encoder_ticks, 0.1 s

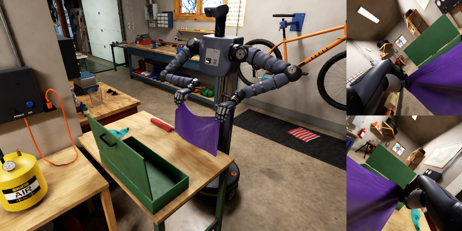R joints 44 25 -96 123 -30 -97 90, 444 -17 310, 57 2 -82, 82 3 57, 0, tips 18 40 124, 21 51 126, 7 46 125, -12 47 122, -28 49 109. L joints 5 81 -53 132 -38 -55 106, 443 319 320, 57 5 -82, -82 2 -57, 0, tips 15 -43 124, 23 -53 126, 3 -48 124, -13 -47 122, -28 -49 110. Torso joints 936. Base. Camera 1371 953 926, -59 -66 -46, -74 68 -2
2553,2335,956,3446,1705,941,3074,0,18,40,124,21,51,126,7,46,125,-12,47,122,-28,49,109,2101,2971,1445,3555,1613,1423,3256,0,15,-43,124,23,-53,126,3,-48,124,-13,-47,122,-28,-49,110,936,0,0,2048

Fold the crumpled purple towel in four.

2522,2329,911,3444,1624,914,3093,0,19,72,108,19,31,117,5,38,120,-12,47,122,-28,50,109,2048,2976,1418,3558,1496,1378,3329,0,19,-73,109,19,-30,116,5,-41,121,-13,-48,122,-28,-49,110,936,0,0,2048
